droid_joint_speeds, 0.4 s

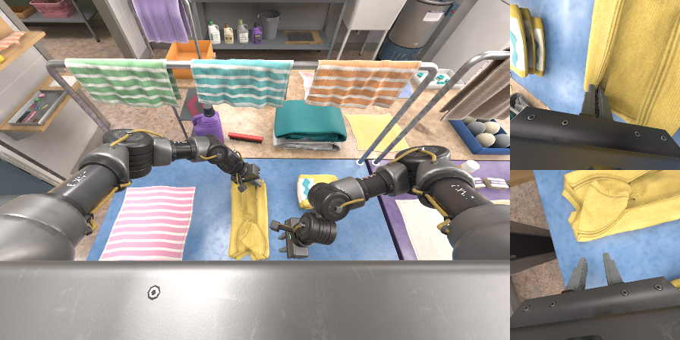R joints 58 26 -112 127 -53 -45 84, 253 -94 930, 0 31 -95, 100 -1 0, 30. L joints 63 11 -106 68 -34 3 -40, 507 -13 885, -2 -53 -85, 4 85 -53, 4. Torso joints 944. Base. Head 0 58. Camera 119 0 1626, 53 0 -85, 0 -100 0

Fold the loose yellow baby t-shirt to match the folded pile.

[0.00, 0.00, 0.00, 0.00, 0.00, 0.00, 0.00, 0.73, 0.00, 0.00, 0.00, -0.01, 0.00, 0.00, 0.00, 0.83, 0.000, 0.000, 0.000, 0.000, 0.00, 0.00]
